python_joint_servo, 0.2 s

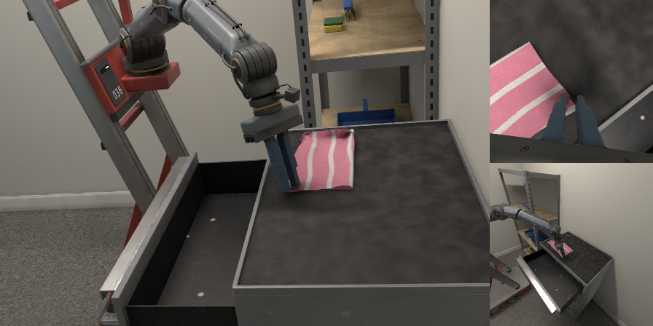R joints 53 62 46 3 56 -10, 559 -696 980, 19 -19 -96, -70 -71 0, 16. Torso joints 691. Camera 713 -1792 1570, -20 88 -43, 98 15 -14
arm.servo_j([0.931, 1.078, 0.806, 0.050, 0.984, -0.170])
arm.gripper.move(0.016)
torso.move(0.691)

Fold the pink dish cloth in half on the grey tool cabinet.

arm.servo_j([0.946, 1.086, 0.789, 0.055, 0.993, -0.187])
